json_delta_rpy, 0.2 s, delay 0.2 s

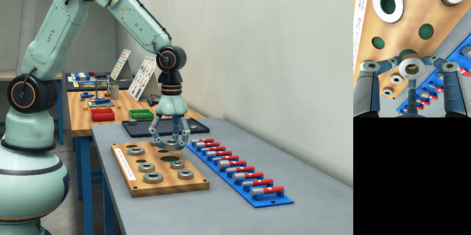R 360 -203 56, 0 0 -100, 100 1 0, 51, tips 0 -34 146, 29 17 146, -29 17 146. Base. Camera 53 -1337 380, 27 94 -20, 96 -27 0

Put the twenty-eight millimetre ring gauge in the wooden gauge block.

{"arm": {"position": {"x": -0.2, "y": -1.0, "z": -0.1}, "grip": 0.25}}
